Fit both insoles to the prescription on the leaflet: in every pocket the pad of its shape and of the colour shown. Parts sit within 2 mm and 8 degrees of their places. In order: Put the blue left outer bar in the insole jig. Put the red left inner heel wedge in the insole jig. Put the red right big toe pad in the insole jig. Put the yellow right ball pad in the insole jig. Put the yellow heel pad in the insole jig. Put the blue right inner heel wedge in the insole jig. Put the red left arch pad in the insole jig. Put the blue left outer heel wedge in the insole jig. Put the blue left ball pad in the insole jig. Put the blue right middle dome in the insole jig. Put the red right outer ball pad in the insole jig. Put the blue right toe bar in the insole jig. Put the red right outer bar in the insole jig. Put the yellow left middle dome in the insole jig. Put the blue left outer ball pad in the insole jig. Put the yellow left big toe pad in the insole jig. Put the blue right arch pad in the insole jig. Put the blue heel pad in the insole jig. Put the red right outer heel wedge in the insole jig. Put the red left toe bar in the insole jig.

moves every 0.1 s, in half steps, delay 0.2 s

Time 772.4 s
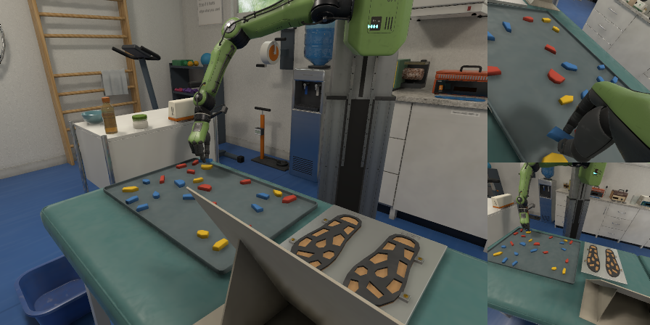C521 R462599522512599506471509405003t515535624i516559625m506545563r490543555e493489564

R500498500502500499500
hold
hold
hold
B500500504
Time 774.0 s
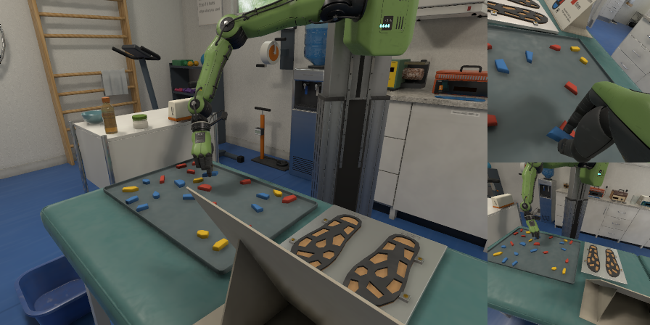C521 R472599479510599510502510401003t515535624i516559625m506545563r490543555e491488522

B508501578
B508501580
B508501582
B508501582
B508501581
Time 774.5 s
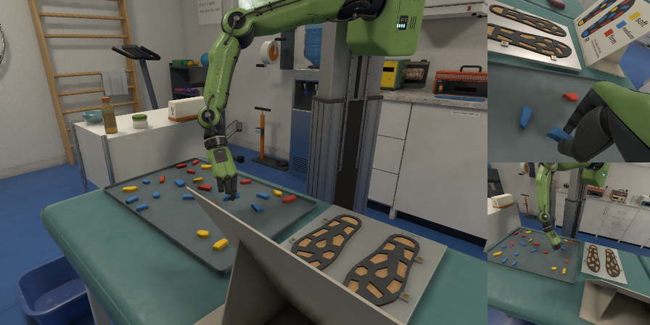C521 R495599436507599513532510406003t515535624i516559625m506545563r490543555e501488482

B508501580
B507501577
B507501575
B507501571
B507501566
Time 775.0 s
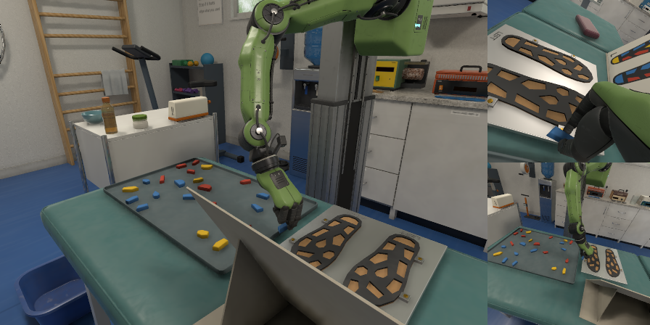C521 R532599401502599514559510420003t515535624i516559625m506545563r490543555e522488447

B506501561
B505501555
B504501549
B504500542
R498500501 B504500536
